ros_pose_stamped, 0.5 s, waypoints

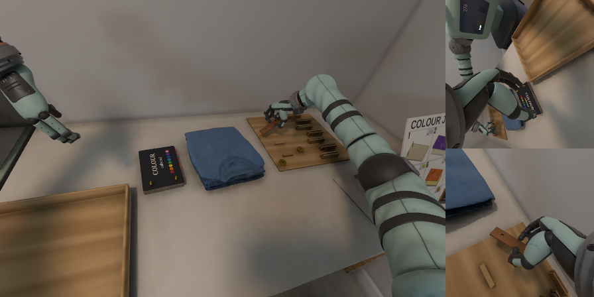R 689 -480 55, -4 5 -100, 96 27 -2, 9, tips 15 23 91, 15 53 92, 5 36 54. L 649 102 180, 36 -29 -89, 90 36 24, 56, tips 12 -5 104, 18 -74 105, 4 -74 105. Base. Head -24 26. Camera 246 -39 453, 64 -37 -68, -39 -91 13
right_pose: {position: {x: 0.6892, y: -0.4799, z: 0.0547}, orientation: {x: -0.605, y: -0.796, z: -0.009, w: 0.029}}
right_gripper: {position: 0.0089}
right_thumb: {thumb_x: 0.0149, thumb_y: 0.0233, thumb_z: 0.0908}
right_index: {index_x: 0.0150, index_y: 0.0531, index_z: 0.0919}
right_middle: {middle_x: 0.0052, middle_y: 0.0364, middle_z: 0.0538}
left_pose: {position: {x: 0.6490, y: 0.1018, z: 0.1804}, orientation: {x: 0.566, y: 0.790, z: -0.014, w: 0.235}}
left_gripper: {position: 0.0564}
left_thumb: {thumb_x: 0.0124, thumb_y: -0.0048, thumb_z: 0.1042}
left_index: {index_x: 0.0181, index_y: -0.0738, index_z: 0.1054}
left_middle: {middle_x: 0.0035, middle_y: -0.0737, middle_z: 0.1054}
base: {forward: 0.0000, left: 0.0000, turn_left: 0.000}
head: {pan: -0.420, tilt: 0.455}

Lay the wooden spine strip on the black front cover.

right_pose: {position: {x: 0.6585, y: -0.3555, z: 0.0845}, orientation: {x: -0.619, y: -0.781, z: -0.032, w: 0.073}}
right_gripper: {position: 0.0000}
right_thumb: {thumb_x: 0.0149, thumb_y: 0.0283, thumb_z: 0.0888}
right_index: {index_x: 0.0156, index_y: 0.0489, index_z: 0.0902}
right_middle: {middle_x: 0.0052, middle_y: 0.0374, middle_z: 0.0531}
left_pose: {position: {x: 0.6493, y: 0.1016, z: 0.1801}, orientation: {x: 0.566, y: 0.790, z: -0.014, w: 0.235}}
left_thumb: {thumb_x: 0.0124, thumb_y: -0.0047, thumb_z: 0.1041}
left_index: {index_x: 0.0180, index_y: -0.0740, index_z: 0.1054}
left_middle: {middle_x: 0.0036, middle_y: -0.0739, middle_z: 0.1054}
head: {pan: -0.421, tilt: 0.454}
